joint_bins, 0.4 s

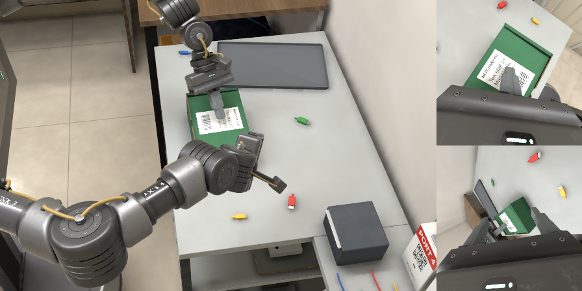R joints 108 42 -108 84 -38 23 -4, 682 -208 200, 35 62 -70, -34 -61 -71, 89. L joints 108 15 -123 84 -26 16 -78, 645 8 116, 21 -55 -81, -94 -35 0, 0. Torso joints 734. Base. Camera 484 -898 1120, 11 62 -78, 99 -16 1

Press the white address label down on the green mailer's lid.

128 128 128 128 128 128 128 207 124 128 127 131 130 123 127 0 128 128 128 128
